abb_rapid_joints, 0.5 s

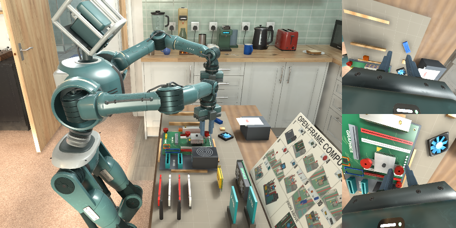R joints 97 7 -104 72 -79 80 -54, 512 6 91, 0 0 -100, 89 45 0, 32. L joints 116 37 -122 75 -66 80 121, 554 268 167, 1 0 -100, 100 0 1, 38. Torso joints 397. Base. Camera 376 -1080 683, -2 91 -42, 100 2 0
T_ROB_R: MoveAbsJ [97.3,7.3,-103.8,71.9,-79.1,79.8,-53.9], vmax, fine, tool0;
T_ROB_R: g_MoveTo 31.5;
T_ROB_L: MoveAbsJ [116.0,37.1,-122.3,75.4,-66.4,80.3,120.7], vmax, fine, tool0;
T_ROB_L: g_MoveTo 37.7;
Set_torso [396.7];
Set_base [0.0,0.0,0.0];

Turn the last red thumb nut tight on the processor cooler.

T_ROB_R: MoveAbsJ [96.0,7.2,-101.9,71.3,-80.7,81.5,-87.7], vmax, fine, tool0;
